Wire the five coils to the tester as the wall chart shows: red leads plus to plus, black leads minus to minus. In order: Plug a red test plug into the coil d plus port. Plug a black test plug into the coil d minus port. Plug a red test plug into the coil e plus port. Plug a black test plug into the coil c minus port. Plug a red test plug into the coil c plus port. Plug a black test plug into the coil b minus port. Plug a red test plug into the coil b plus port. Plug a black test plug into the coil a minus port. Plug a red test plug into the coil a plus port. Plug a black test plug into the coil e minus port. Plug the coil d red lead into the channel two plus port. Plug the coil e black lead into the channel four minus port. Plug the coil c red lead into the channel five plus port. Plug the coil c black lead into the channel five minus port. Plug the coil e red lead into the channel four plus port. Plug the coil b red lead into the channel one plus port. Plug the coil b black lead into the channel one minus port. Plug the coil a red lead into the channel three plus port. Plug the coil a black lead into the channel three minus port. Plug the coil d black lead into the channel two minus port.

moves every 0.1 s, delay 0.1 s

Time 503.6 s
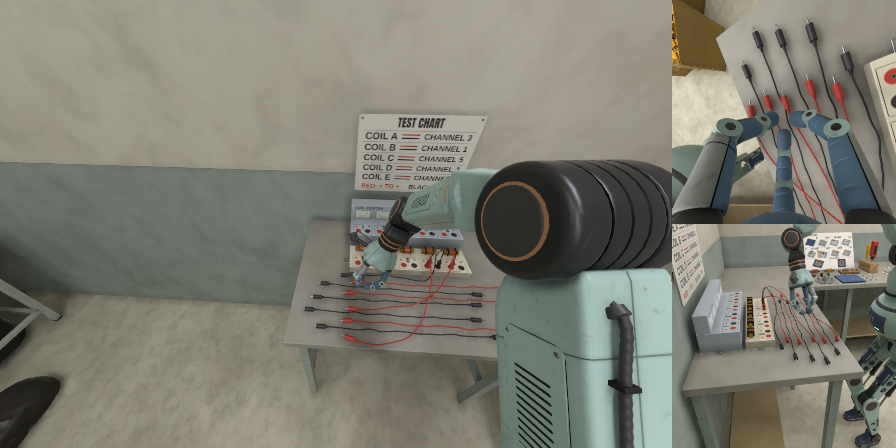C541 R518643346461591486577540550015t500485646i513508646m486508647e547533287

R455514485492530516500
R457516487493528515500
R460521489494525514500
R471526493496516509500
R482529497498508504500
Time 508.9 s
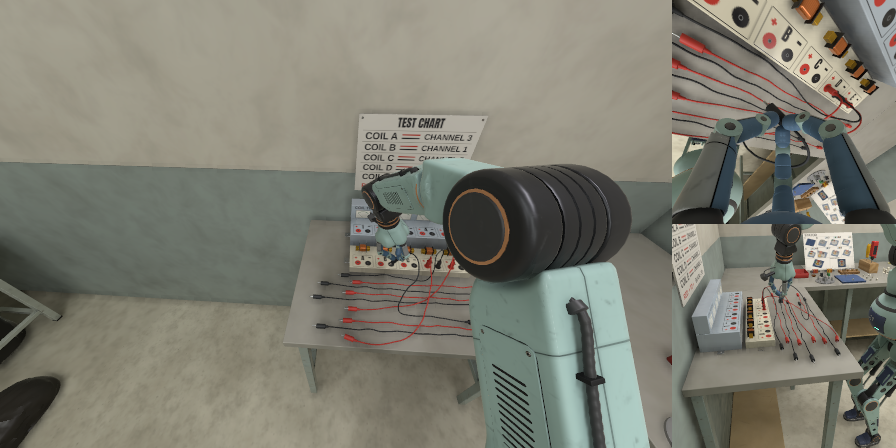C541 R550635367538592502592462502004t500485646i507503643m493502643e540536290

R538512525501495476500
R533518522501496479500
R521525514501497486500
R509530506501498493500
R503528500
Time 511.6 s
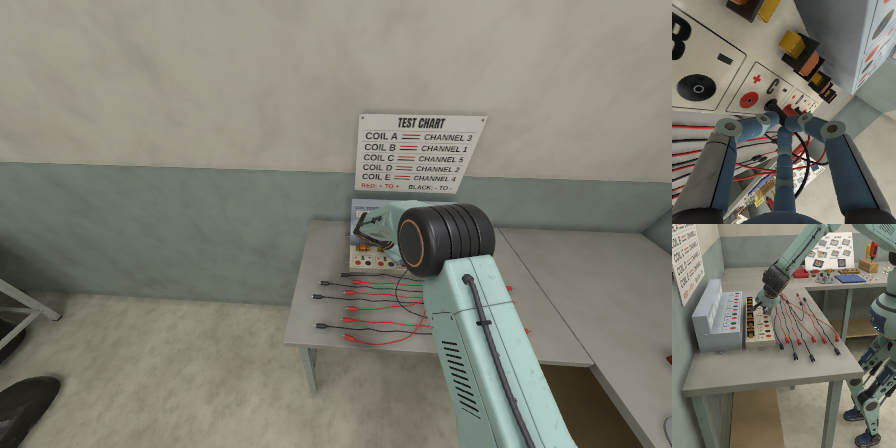C541 R569656379573567508567426507007t500485646i507507644m493506644e536560308

R500513499
R500510499
R501511499
hold
hold
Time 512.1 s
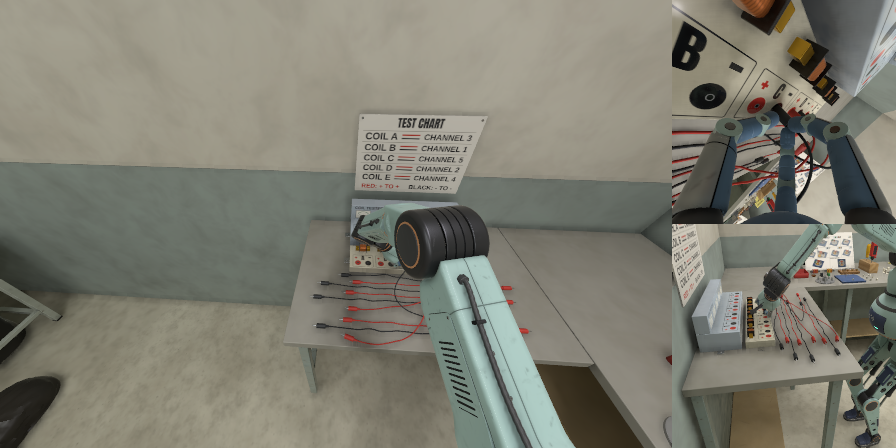C541 R568658380574567508567426507011t500485646i508510644m493510644e535561309

hold
R504506500i506499503m494499503
R505502500m493499503
R506499500i508498503m491499503
R505495500i506497502m493498502
R502495500i503498501m498499500
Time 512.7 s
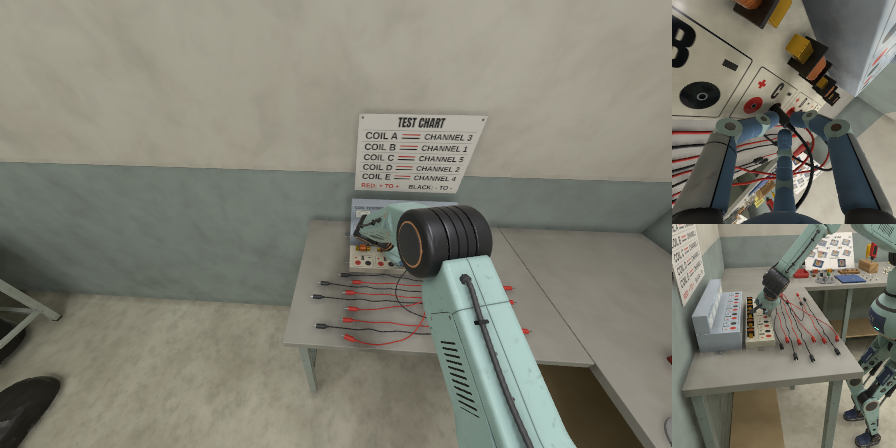C541 R569657379573568508567426507016t500485646i514509647m486508647e536561308

Ri499499500m501500500
R500498501i497500499m503500499
R500499500
hold
hold
R495493500
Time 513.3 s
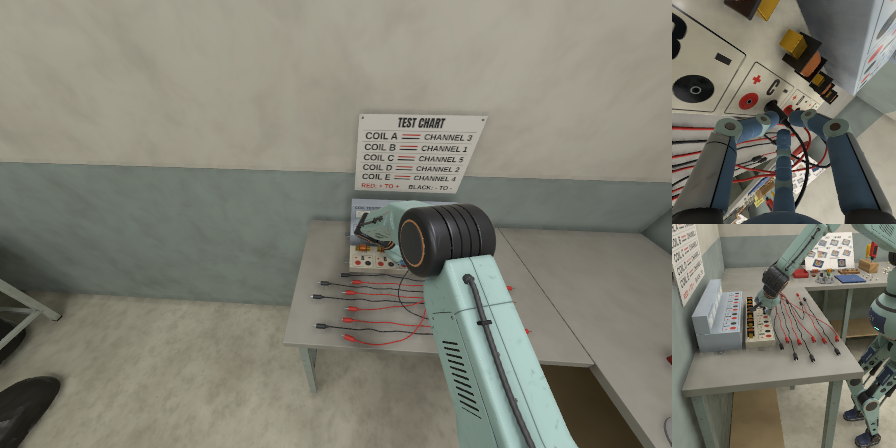C541 R570656379573568508567427507015t500485647i514507647m486507647e536560308

R491485499
R488478499
R486474498
R486466498
R486462497499501502500
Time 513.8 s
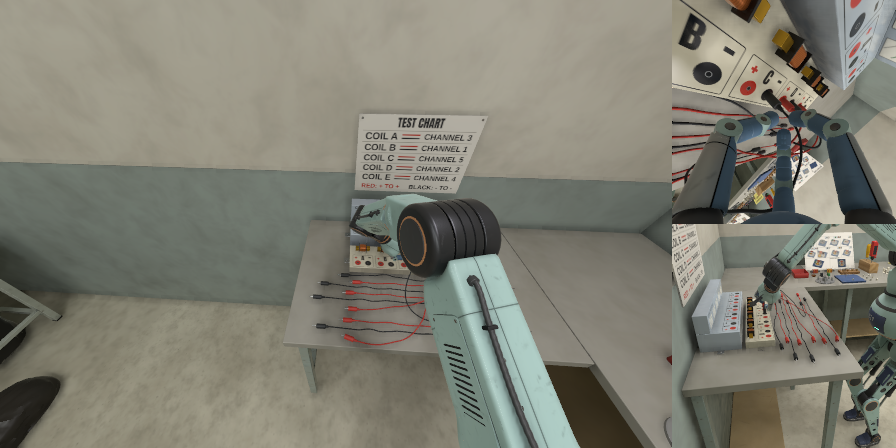C541 R565649379573568508568427507015t500485646i514507647m487507646e535555305

R482466488499503512500
R478477478500505522500
R477489471500506528500
R478498469499506531500
R478501469499507533500
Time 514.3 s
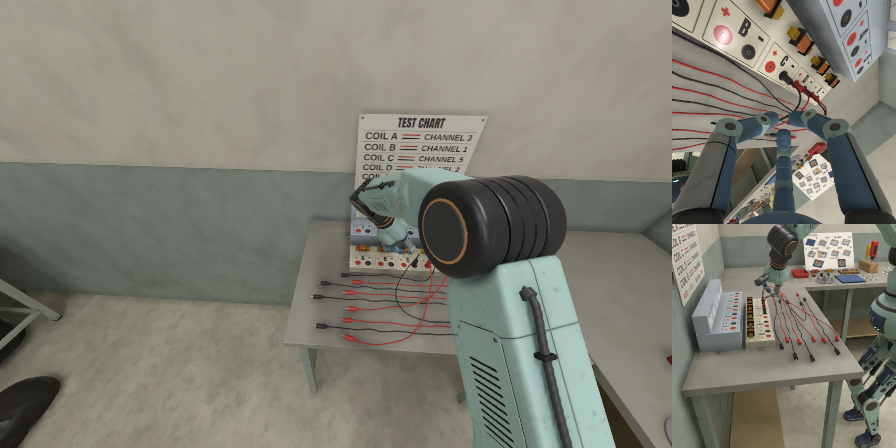C541 R555634372557582505582443504014t500485646i513507647m487507646e537540293

R477503469499507534500
R476505468499507534500
R476508467500506533500
R475512465501506533500
R475515463502507533500
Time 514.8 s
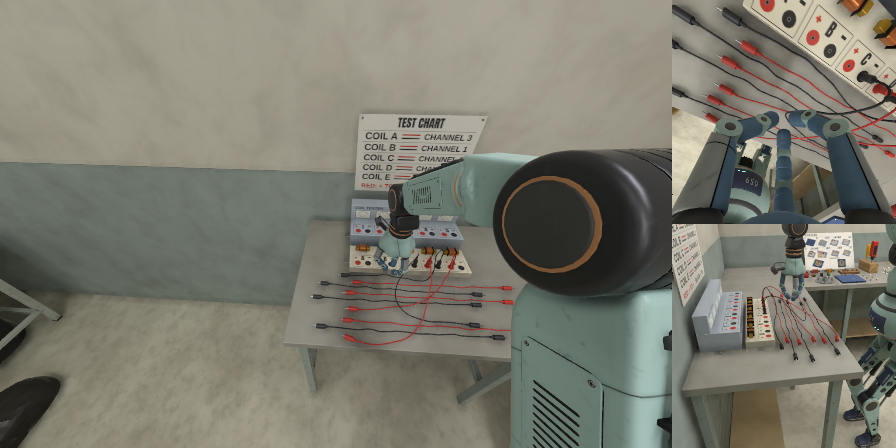C541 R539636353495600502600505493014t500485646i513507647m487507646e547527279

R474520462503507533500
R474524463504507532500
R476528468504506528500
R478531473503505522500
R484532484501503513500
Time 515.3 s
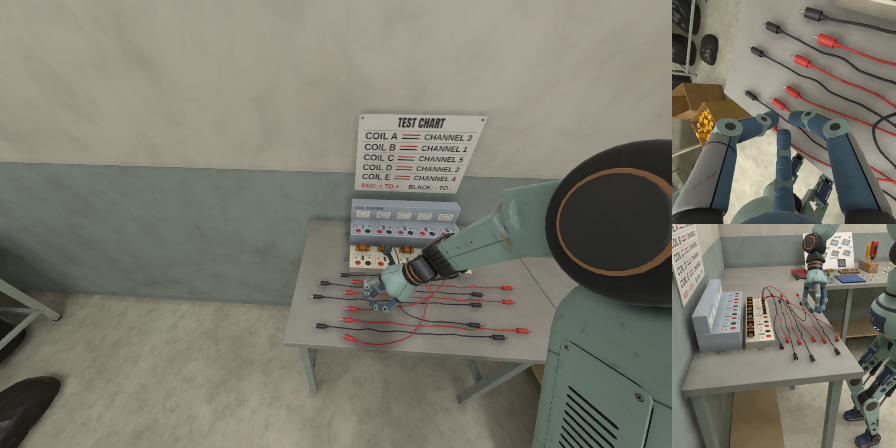C541 R524645336446584511582555486014t500485646i513507647m487507646e553526277

R489532493500502506500
R492527498
R494520499
R497511499
hold
